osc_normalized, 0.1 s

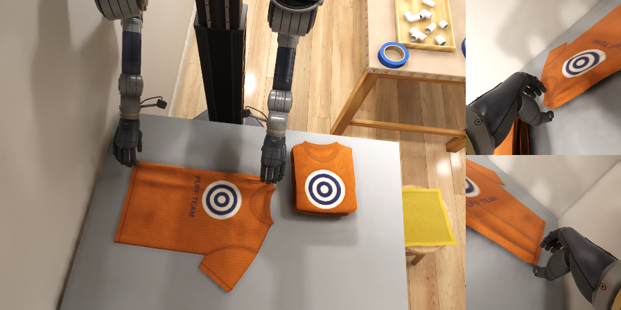R 324 -230 832, 29 0 -96, 96 0 29, 46, tips 15 16 124, 21 77 125, 4 78 125, -13 78 121, -27 80 109. L 325 203 833, 29 0 -96, -96 0 -29, 46, tips 15 -16 124, 21 -77 125, 4 -77 125, -13 -78 121, -28 -80 109. Base. Camera 717 161 1890, -38 -6 -92, -13 99 -1

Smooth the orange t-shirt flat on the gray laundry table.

[0.031, -0.002, 0.032, -0.004, 0.027, -0.001, 0.03, 0.000, 0.000, 0.000, 0.000, 0.000, 0.000, 0.000, 0.000, 0.000, 0.000, 0.000, 0.000, 0.000, 0.000, 0.000, 0.024, -0.002, 0.031, -0.006, 0.038, 0.000, 0.03, 0.000, 0.000, 0.000, 0.000, 0.000, 0.000, 0.000, 0.000, 0.000, 0.000, 0.000, 0.000, 0.000, 0.000, 0.000, 0.000, 0.000, 0.000]
